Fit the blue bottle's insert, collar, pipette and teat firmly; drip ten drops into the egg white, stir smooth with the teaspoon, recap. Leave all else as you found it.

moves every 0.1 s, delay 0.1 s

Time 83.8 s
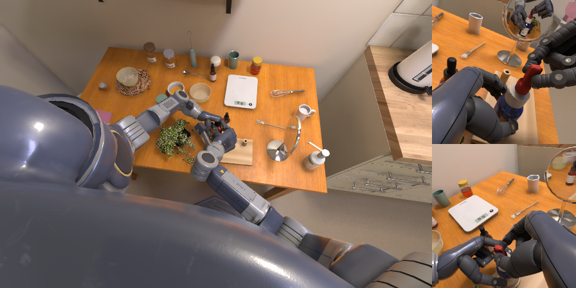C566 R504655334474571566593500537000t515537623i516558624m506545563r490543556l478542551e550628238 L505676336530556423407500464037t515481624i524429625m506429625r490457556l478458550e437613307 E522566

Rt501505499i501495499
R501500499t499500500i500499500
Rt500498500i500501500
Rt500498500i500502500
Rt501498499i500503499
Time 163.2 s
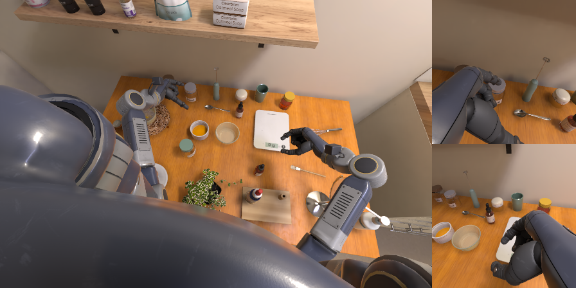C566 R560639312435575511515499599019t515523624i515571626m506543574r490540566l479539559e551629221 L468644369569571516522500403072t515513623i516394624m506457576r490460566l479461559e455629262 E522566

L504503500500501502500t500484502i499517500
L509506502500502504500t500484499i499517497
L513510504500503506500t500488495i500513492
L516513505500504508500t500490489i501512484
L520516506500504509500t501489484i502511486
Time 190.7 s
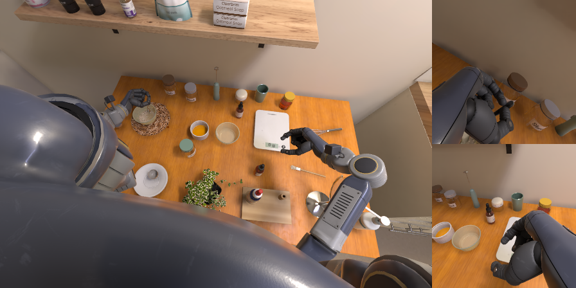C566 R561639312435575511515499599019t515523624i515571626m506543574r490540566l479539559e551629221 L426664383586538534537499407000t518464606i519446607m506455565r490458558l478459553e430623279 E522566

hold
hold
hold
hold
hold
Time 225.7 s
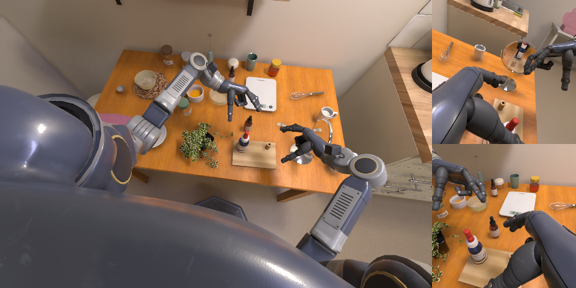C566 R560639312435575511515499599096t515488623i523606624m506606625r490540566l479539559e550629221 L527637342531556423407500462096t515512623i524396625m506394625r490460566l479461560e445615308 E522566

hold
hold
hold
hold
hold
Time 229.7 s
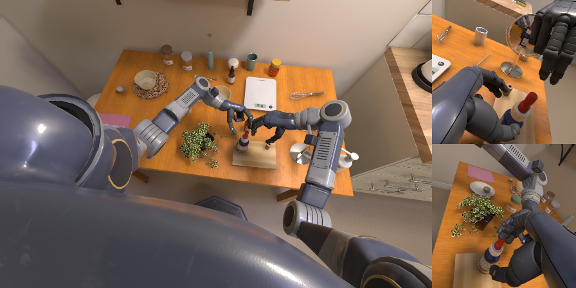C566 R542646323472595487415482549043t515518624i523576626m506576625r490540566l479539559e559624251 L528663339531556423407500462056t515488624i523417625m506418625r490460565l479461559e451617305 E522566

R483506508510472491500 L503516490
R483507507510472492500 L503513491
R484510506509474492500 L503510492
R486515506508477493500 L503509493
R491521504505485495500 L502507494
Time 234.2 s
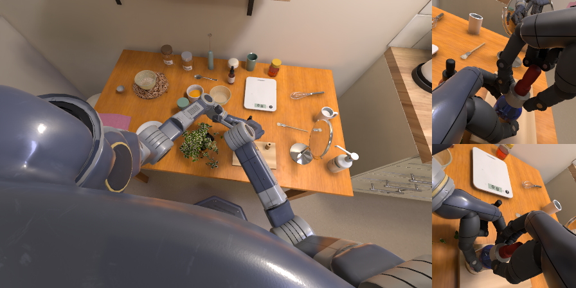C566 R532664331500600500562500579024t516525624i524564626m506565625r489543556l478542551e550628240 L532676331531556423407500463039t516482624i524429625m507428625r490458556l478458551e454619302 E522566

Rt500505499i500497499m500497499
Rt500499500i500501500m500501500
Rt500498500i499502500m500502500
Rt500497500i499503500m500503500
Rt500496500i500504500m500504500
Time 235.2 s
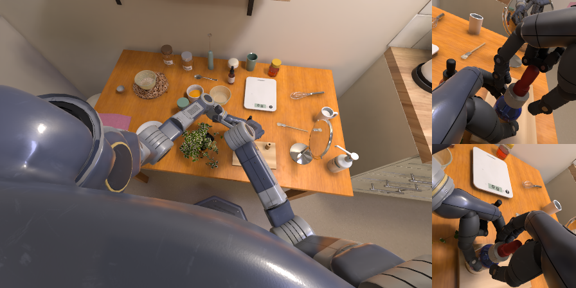C566 R532664331500600500561500579043t515518625i524576626m506575626r490540561l478540555e550628240 L532676332531556423407500462039t515482624i524429625m507428625r490458556l478458551e454619302 E522566

R500500499500491500500r500500502l501500504
R500500499500480500500r500500502
R500499499500469500500r500500502
R500499499500460500500r500500502
R500499498501457500500r500500502
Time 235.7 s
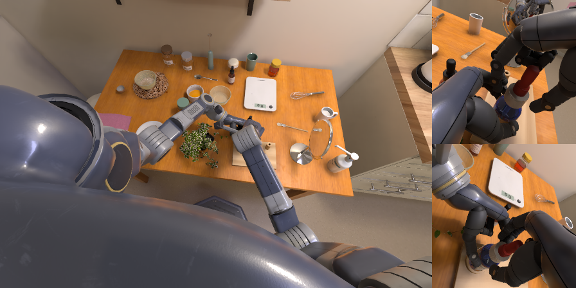C566 R531664331500600499536501593043t515518625i524576626m506576626r490540564l479539559e553628235 L532676331531556423407500462039t515482624i524429625m507428625r490458556l478458551e454619302 E522566

R500499499501457500500
R500500499500457500500 Li499508499m499510497r500499500
R500500499500456501500
R500499499500455501500
R500499499500455500500
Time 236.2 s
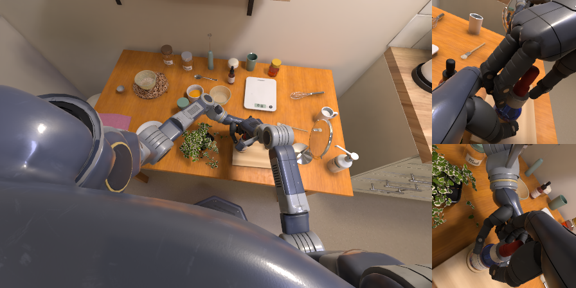C566 R531664331500600499456501590043t515518625i524576626m506576626r490540566l479539559e554628234 L532675332531556423407500462039t515482624i524429625m506428625r490457556l478458551e454619302 E522566

R500499499500455500500
R500499499500455501500e504490539
R500499498500455500500
R499499498500455500500
R500500498500462500500
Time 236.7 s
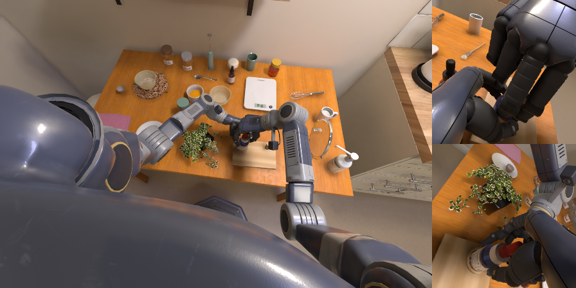C566 R531664330500600500403500525043t515518625i524576626m506576626r490540566l479539559e557624252 L532675331531556423407500462039t515482624i524429626m506428625r490457556l478458551e454619302 E522566

R500499498500471500500
R501499499500483500500
hold
hold
hold
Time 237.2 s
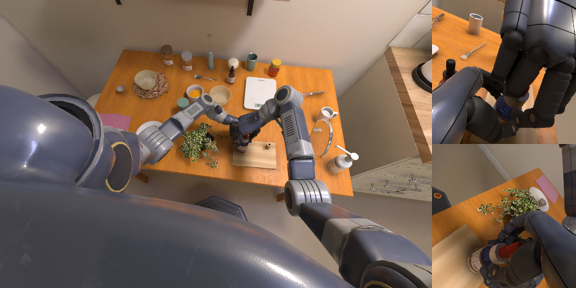C566 R531664330500600500402500479043t515518625i524576626m506576626r490540566l479539559e559618264 L532675331531556423407500462039t515482624i524429626m506428625r490457556l478458551e454619302 E522566

hold
hold
R500500498
hold
R500500499
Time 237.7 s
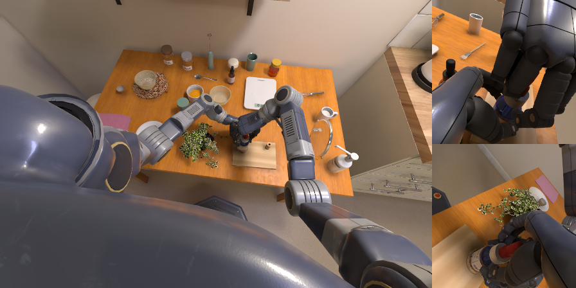C566 R531664330500600500402500480043t515518625i524576626m506576626r490540566l479539559e559618264 L532675331531556423407500462039t515482624i524429626m506428625r490457556l478458551e454619302 E522566

hold
hold
Rt500506500i500493500m500494500
hold
Ri500492500m500494500
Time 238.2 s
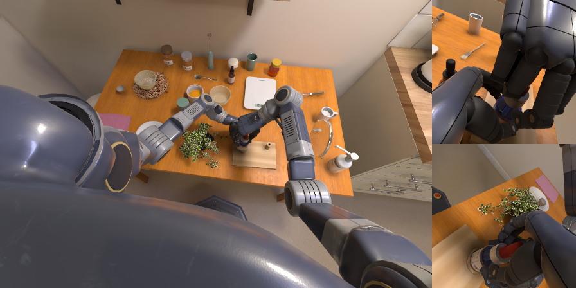C566 R531664330500600500402500480041t516519625i524574626m506575626r490540566l479539559e559618264 L531675331531556423407500462039t515482624i524429626m506428625r490457556l478458551e454619302 E522566

Rt499505500i500492500m500494500
Rt499505500i500493500m500494500
Rt500500499i500492499m500494499
Rt500503499i499496499m500498499
Rt501511498i499494498m500496498r500500498l500500499
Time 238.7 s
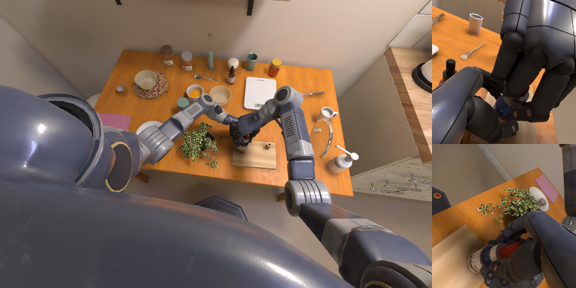C566 R531664330500600500402500480027t515523625i524564626m506566626r490540566l479539559e559618264 L532675331531556423407500462039t515482624i524429626m506428625r490457556l478458551e454619302 E522566

Rt501518496i498493497m500495497r500500497l500500497
Rt501515497i499494498m500495498
R501499499500504500500t501512497r500500497
R500499499500513500500i499493498r500500497l501501498
R500499499500524500500l501501498
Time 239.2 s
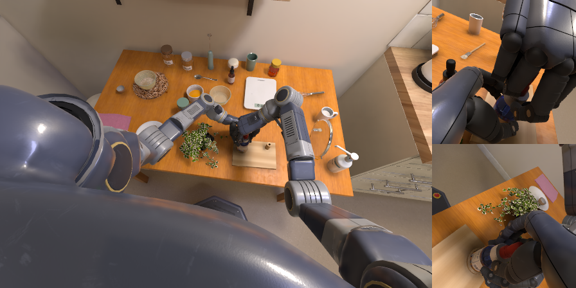C566 R531664330500600500402500482025t515525624i524564626m507566625r490540563l479539557e559619263 L531675331531556423407500462039t515482624i524429626m506428625r490457556l478458551e454619302 E522566

R500499499500535500500r500500497l501501498
R500500499500542500500t502512497l500500498
R500500499500545500500t502513497r500501497l500500498
R501499499500545499500l500500498
R501499500500544499500t503514497i498492498m499493498r500501498l500501498
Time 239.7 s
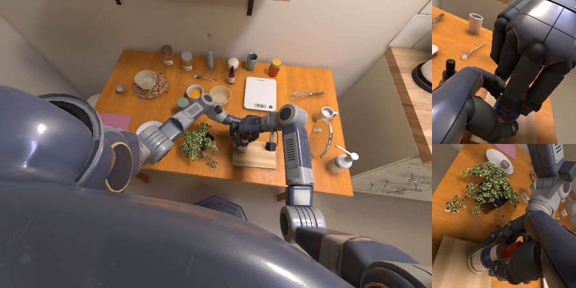C566 R531664330500600500412500547025t514525624i524564626m507566625r490540559l479540553e556626246 L532675331531556423407500462039t515482624i524429626m506428625r490457556l478458551e454619302 E522566

R501500500501545500500t503516496i498491497m499492497r500501498
R501500499501545500500
R501500499500544500500i499490497r499501499l500501499
R501500499500544500500r499502499
R501500499500543500500
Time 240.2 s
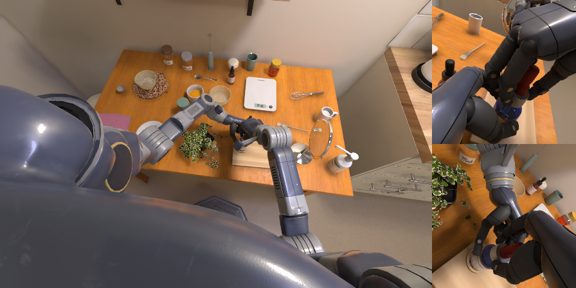C566 R532664331500600500486500599024t515525624i524564626m506566625r490542556l478542551e554629231 L532675331531556423407500463039t516482624i524429626m506428625r490457556l478458551e454619302 E522566

R501500499500544500500
R501500499500543499500
R501499499500535499500
R501499499500525500500
R501499499500513500500t501513497i498492498m500494498
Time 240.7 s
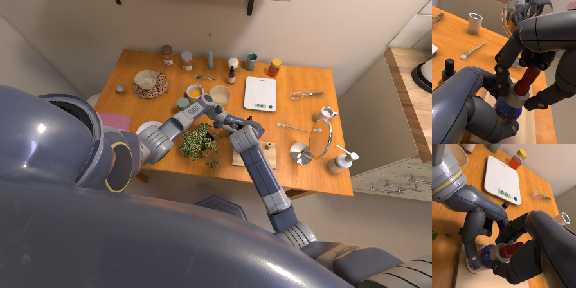C566 R532664331500600500553500585024t516525624i525563626m506566625r490543556l478542551e551628237 L532675331531556423407500463039t516482624i524429626m506428625r490457556l478458551e454619302 E522566

Rt501511497i498493498m500495498
hold
Rt501513497i498491498m500494498
Rt501509498i499494498m500496498
Rt500502500i500499500m500499500
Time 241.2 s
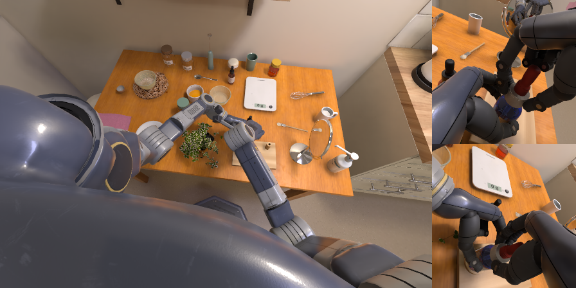C566 R532664331500600500562500579025t516525624i524564626m506566625r490543556l478542551e550628240 L532675331531556423407500463039t516482624i524429626m506428625r490457556l478458551e454619302 E522566

Rt500499500i500501500m500501500
Rt500498500i500503500m500503500
Rt500497500i500504500m500504500
Rt500495500i500507500m500506500r500499501l500500501
Rt500495500i499510499m500507500r500498504l500498504
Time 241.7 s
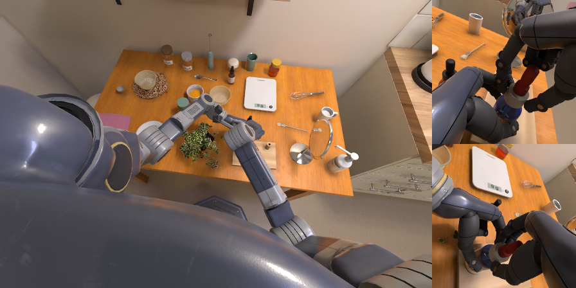C566 R532664331500600500562500579030t516523624i525567626m506569625r490543556l478542551e550628240 L532675331531556423407500462039t516482624i524429626m506428625r490457556l478458551e454619302 E522566

Ri499507499m500505500l501497504
Rt499499500r500498506l501499503
Rr500500504l501498503
R500500499500497500500r500500504l501498503
R500500499500487500500i500499500r500501503l501499503
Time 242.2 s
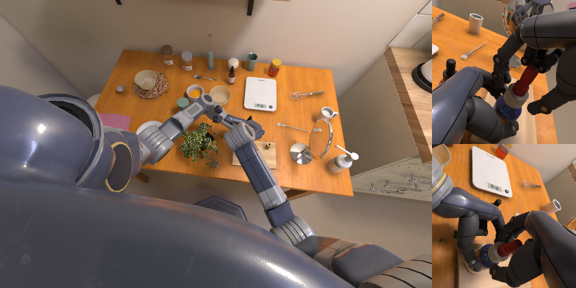C566 R532664331500600500561500579043t515518624i524576625m506575625r490541562l479539556e550628239 L532675332531556423407500462039t516482624i524429626m506428625r490457556l478458551e454619302 E522566

R500500499500476500500r500500502
R499499499500466500500r500500502
R500499499500459500500l500500501
R500499499500457501500r500499501
R500500499500457501500
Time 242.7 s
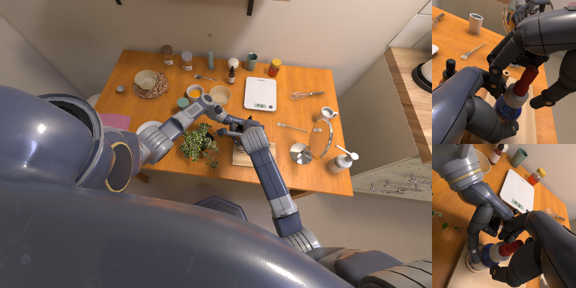C566 R532664331501600499516501599042t515518624i524575625m506575625r490541565l479539558e553629232 L531675332531556423407500462039t516482624i524429626m506428625r490457556l478458551e454619302 E522566

R500500499501457500500
R499500499501457500500l500501501
R500499499500456500500
R500499499500455500500
R500499499500455500500
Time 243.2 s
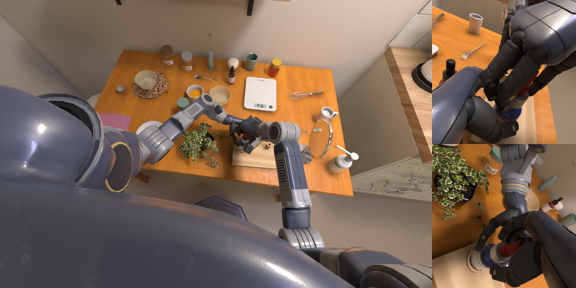C566 R531664331501600500438500578042t515518624i524575625m506575625r490540566l478539560e555628237 L532675332531556423407500462039t516482624i524429626m506428625r490457556l478458551e454619302 E522566

R499500498500455500500
R500500498499455500500
R500499498499457500500
R500499498500464501500
R500499498500473501500 Lt500484497i499509498m500510496
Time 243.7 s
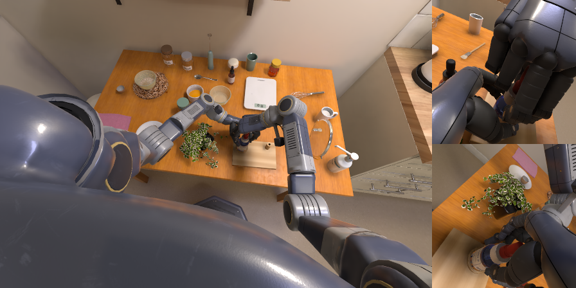C566 R531664330500600500400500505042t515518624i524575625m506575625r490540566l478539560e559622257 L531675331531556423407500462039t516482624i524429626m506428625r490457556l478458551e454619302 E522566

R500499499500486500500e498492515
R500499499500496499500
hold
R500499499500500500500
hold
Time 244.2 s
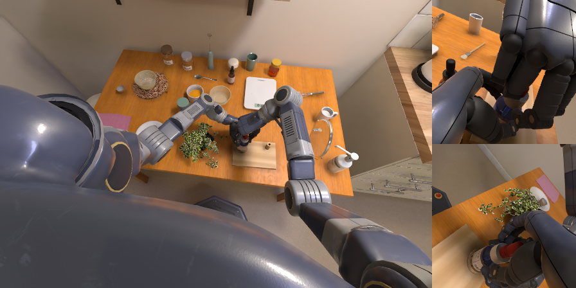C566 R531664330500600500402500479042t515518624i524575625m506575625r490540566l478539560e559618264 L531675331531556423407500462039t515483624i524430625m506429625r490457556l478458551e454620302 E522566

Rt500504500i500497500m500496500
Rt500505500i500496500m500495500
Rt500505500i500496500m500495500
Rt500504500i500496500m500495500
Rt500504500i500496500m500495500
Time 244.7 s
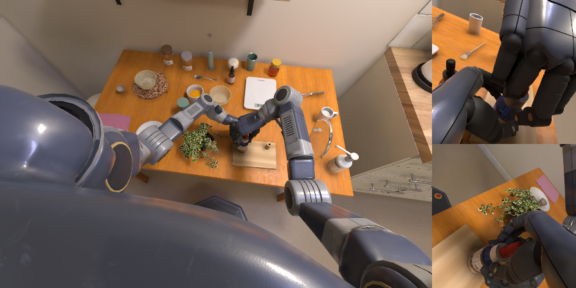C566 R531664330500600500402500479034t515522624i524571625m506571625r490540566l478539560e559618264 L531675331531556423407500462039t515483624i524430625m506429625r490457556l478458551e454619302 E522566

Rt500504500i500496500m500495500
Rt500499500i500496500m500497500
Ri500496500m500500499
Ri500496500
R501500499i500496500
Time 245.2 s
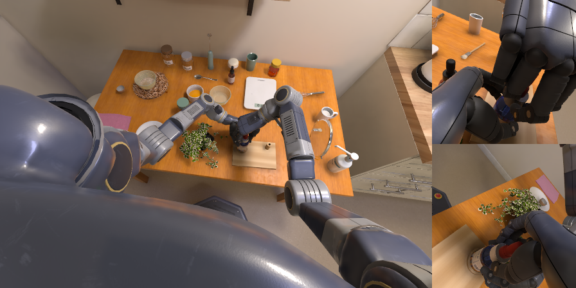C566 R531664330500600500402500479028t515523625i524566625m506567626r490540566l478539560e559618264 L532675331531556423407500462039t515483624i524430625m506429625r490457556l478458551e454619302 E522566

Rt500505500i499499500m500498500
Rt501509498i499498499m500495499r500501498l501500498
R500500499500502500500r500500497
R500500499500511500500t501508498i499496499l501500497
R500500499500521500500t500509498i499495499m500494498r500500497
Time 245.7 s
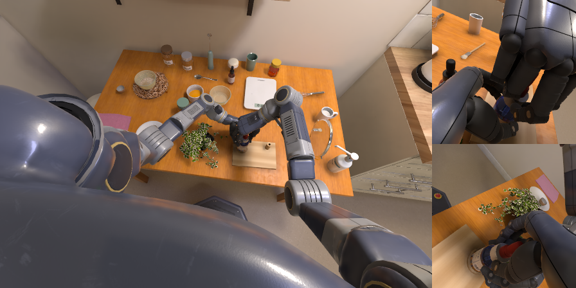C566 R531664330500600500402500480026t515525624i524565625m506567625r490540564l479539558e559618264 L532675331531556423407500462038t515483624i524430625m506428625r490457556l478458551e454619302 E522566

R500500499501532500500t501510498r500500497l501500497
R500500499501541500500t501510498r500500497
R501500499500544500500t501511498i499495498r500500497l500500498
R501500500500544500500t501512497i499494498m499493497r500501497l500500498
R501500500500545499500t501514497i499493498m499492497l500500498
